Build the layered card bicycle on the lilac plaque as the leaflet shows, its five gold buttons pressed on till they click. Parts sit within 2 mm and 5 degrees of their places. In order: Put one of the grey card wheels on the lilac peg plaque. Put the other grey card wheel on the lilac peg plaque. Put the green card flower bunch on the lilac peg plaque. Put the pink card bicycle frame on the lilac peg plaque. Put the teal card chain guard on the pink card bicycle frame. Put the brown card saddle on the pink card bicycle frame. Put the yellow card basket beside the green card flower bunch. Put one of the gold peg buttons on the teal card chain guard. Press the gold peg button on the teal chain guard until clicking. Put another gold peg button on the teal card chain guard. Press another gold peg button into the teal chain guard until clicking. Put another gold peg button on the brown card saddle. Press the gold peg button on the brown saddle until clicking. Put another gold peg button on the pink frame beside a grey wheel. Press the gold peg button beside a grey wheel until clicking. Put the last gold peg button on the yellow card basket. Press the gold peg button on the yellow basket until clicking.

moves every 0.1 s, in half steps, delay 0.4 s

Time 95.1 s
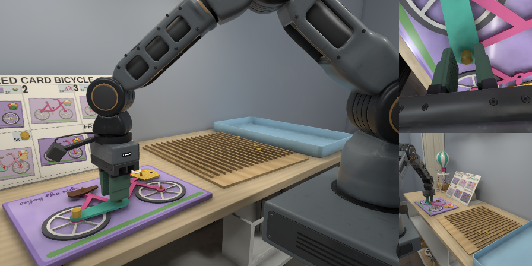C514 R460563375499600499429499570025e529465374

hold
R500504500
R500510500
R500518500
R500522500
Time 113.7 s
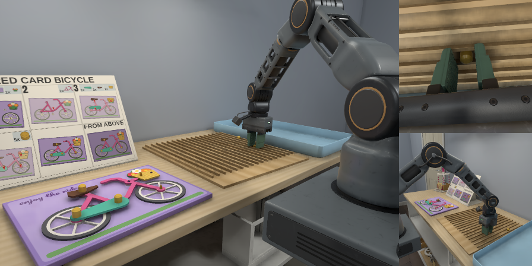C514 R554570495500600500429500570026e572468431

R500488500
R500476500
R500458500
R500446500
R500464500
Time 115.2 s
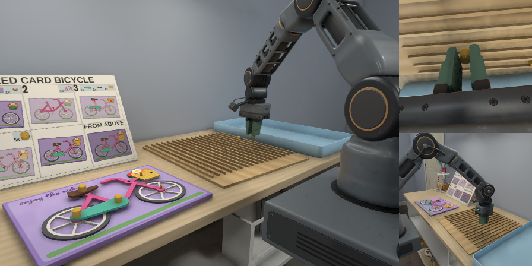C514 R550557489500600501429499570014e571459423

R436500413
R436500415
R436500415
R434500413
R434500413
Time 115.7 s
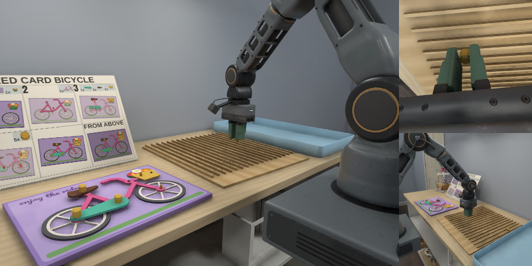C514 R531556463500600501429499570014e565452410

R436500415
R436500415
R434500413
R434500413
R434500413
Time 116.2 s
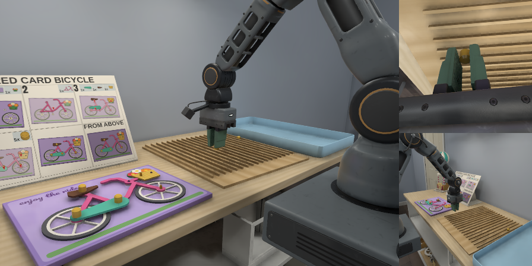C514 R513556440500600501429499570014e560449399

R434500415
R436502415
R436506417
R442510427
R453510440
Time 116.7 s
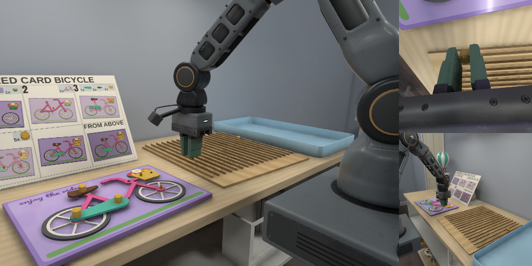C514 R497556418500600501429499570014e553449390

R474506465
R492504490
hold
hold
R500520500
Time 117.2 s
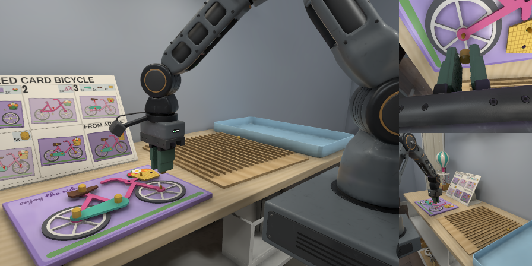C514 R480558396500600501429499570014e544453382

R502538498
R502536498
R500520500
R500512500
R500510500
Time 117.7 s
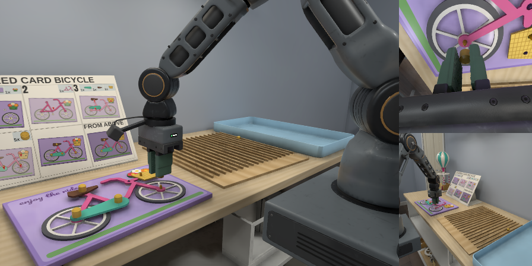C514 R480561396500600500429499570014e542454382

R502510500
R500510500
R500506500
hold
hold
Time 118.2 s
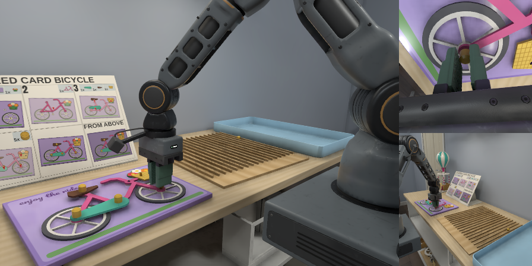C514 R480565396500600501429499570014e539457383

R500506500498500500510
hold
hold
hold
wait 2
R498492496
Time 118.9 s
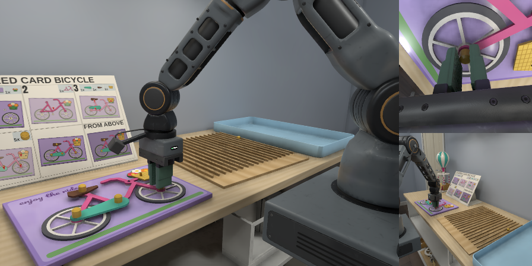C514 R480566396499600500429500570014e539457383

R492478490
R489476489500500500476
hold
hold
hold
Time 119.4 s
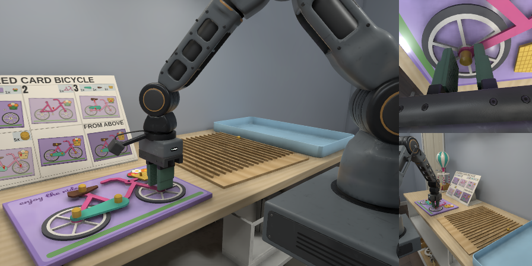C514 R480567395499600500429500570024e538457383

hold
hold
hold
hold
R500504500
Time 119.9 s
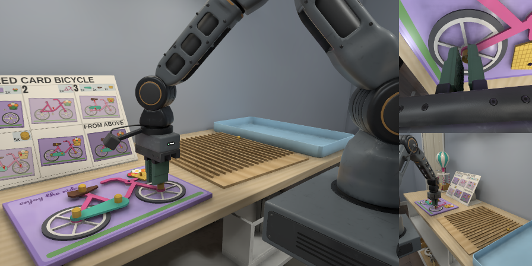C514 R479564394499600500429500570006e539456382

R500510500
R500516500
R500522500
R500530500
R500536500
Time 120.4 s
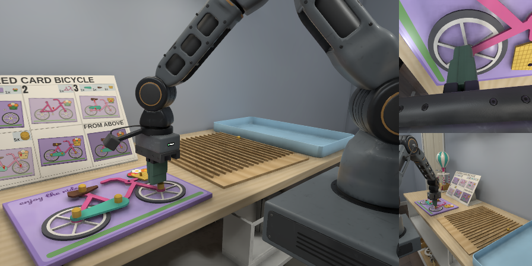C514 R479564394499600500429500570000e539456382

R500538500
hold
hold
R502506502
R508472508498500500526
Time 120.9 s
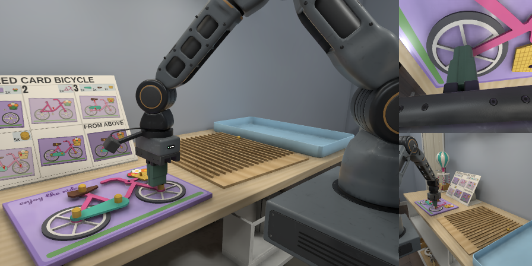C514 R479565394499600501429499570000e538457382

R523436521
R540418532500504502500
R552436545500504500500
R561458555500504498500
R571478561500504498500
